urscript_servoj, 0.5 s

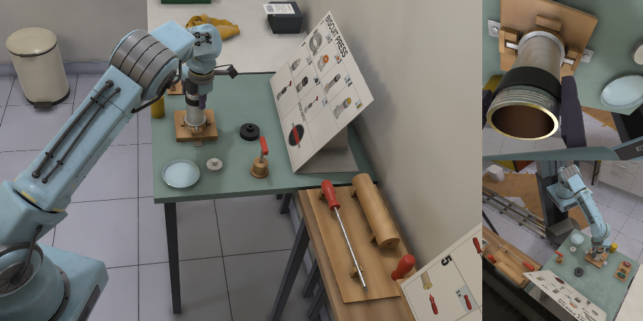R joints 29 53 28 73 -45 71 -162, 667 -162 914, 0 -1 -100, -58 -81 0, 72. Torso joints 505. Base. Camera -205 -443 1690, 67 11 -74, 26 -96 8
servoj([0.5128, 0.9178, 0.4869, 1.2753, -0.7911, 1.2386, -2.8299])
rq_move(2)
set_torso([0.505])
set_base([0.000, 0.000, 0.0000])

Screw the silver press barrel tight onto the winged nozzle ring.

servoj([0.5103, 0.9209, 0.4859, 1.2678, -0.7913, 1.2434, -2.8322])
rq_move(93)
set_base([0.000, 0.000, 0.0002])
